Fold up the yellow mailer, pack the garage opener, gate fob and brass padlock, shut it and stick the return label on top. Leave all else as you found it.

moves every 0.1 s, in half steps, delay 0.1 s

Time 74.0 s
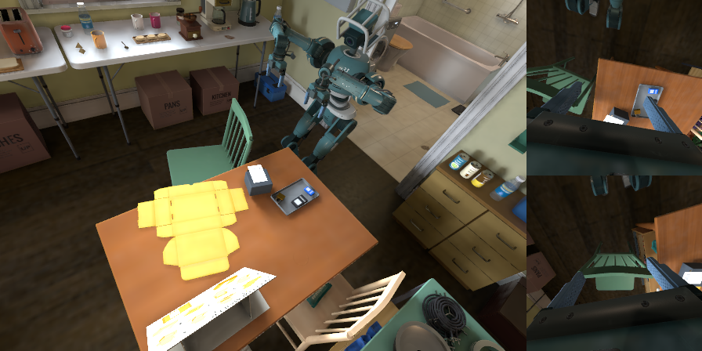C549 R544700599500600500554500416110e544656674 L594699542499600500554501416110e662656511

B519458502
B518458502
B518458502
B518458502
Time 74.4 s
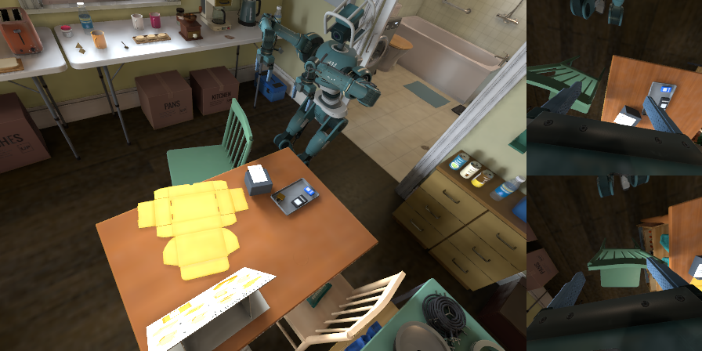C549 R528700609500600500555500416110e527656684 L578699552499600500555501416110e646656522

B519459502
B518460502
B518460502
B517460502
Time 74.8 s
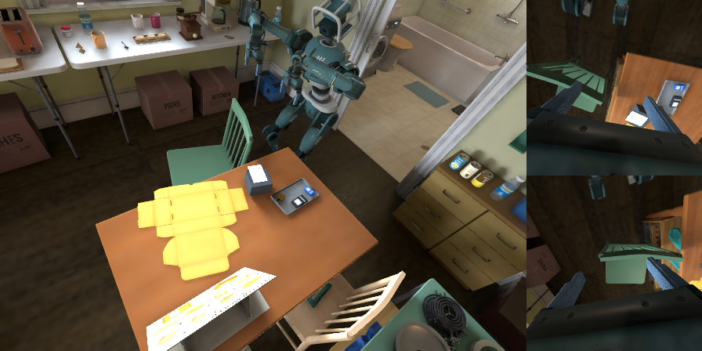C549 R512700619500600500555500416110e511656693 L563699562499600500555501417110e631656532

B517461502
B517463502
B517464502
B516464501
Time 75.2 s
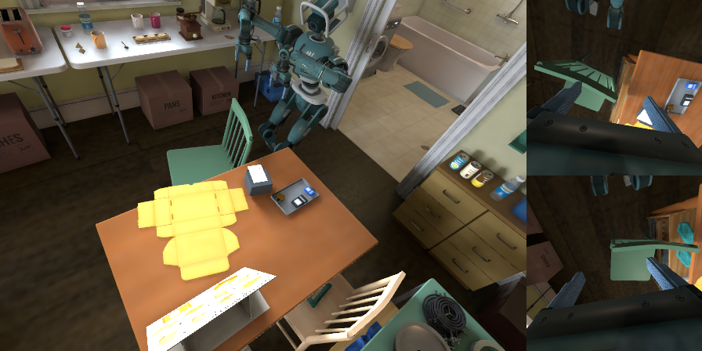C549 R497700628500600500556500417110e496656702 L548699571499600500556501417110e617656542

B515465501
B514466502
B514468502
B514470501
